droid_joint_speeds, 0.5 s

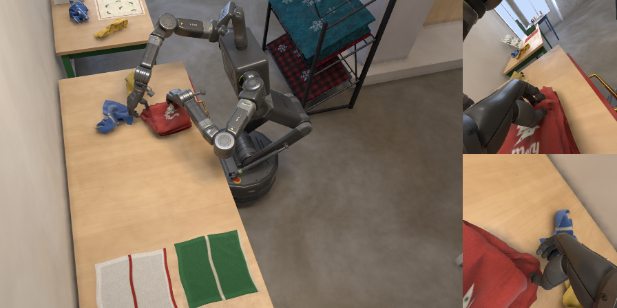R joints 118 5 -118 72 102 -60 50, 577 29 834, -31 -8 -95, 92 23 -32, 40, tips 15 20 124, 21 74 125, 4 75 125, -13 75 122, -27 77 109. L joints 83 49 -73 125 88 -52 -8, 393 40 851, 3 -17 -98, -16 97 -18, 2, tips 17 -41 123, 27 -58 126, 3 -59 126, -13 -52 122, -28 -53 110. Torso joints 173. Base. Camera 690 1542 2383, -24 -57 -78, -95 31 6

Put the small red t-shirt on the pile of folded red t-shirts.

[-0.03, -0.01, -0.01, 0.00, -0.02, 0.02, 0.01, 0.58, 0.000, 0.000, 0.000, 0.000, 0.000, 0.000, 0.000, 0.000, 0.000, 0.000, 0.000, 0.000, 0.000, 0.000, 0.000, 0.00, 0.00, 0.00, 0.00, 0.00, 0.00, 0.00, 1.00, 0.000, 0.000, 0.000, 0.000, 0.000, 0.000, 0.000, 0.000, 0.000, 0.000, 0.000, 0.000, 0.000, 0.000, 0.000, 0.000, 0.000, 0.000, 0.000]
